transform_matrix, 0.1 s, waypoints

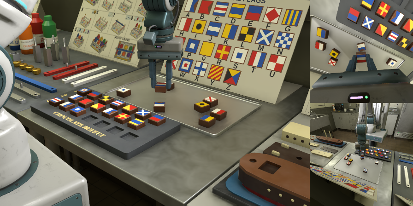R 561 130 74, 1 0 -100, -58 81 -1, 29. Camera -62 -542 423, 61 68 -41, 74 -67 -2
matrix: -0.812 -0.584 0.014 0.561 -0.584 0.812 -0.003 0.130 -0.009 -0.011 -1.000 0.074; gripper: 0.029

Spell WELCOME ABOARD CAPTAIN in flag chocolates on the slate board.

matrix: -0.293 -0.956 0.000 0.439 -0.956 0.293 0.002 0.161 -0.002 0.000 -1.000 0.074; gripper: 0.000
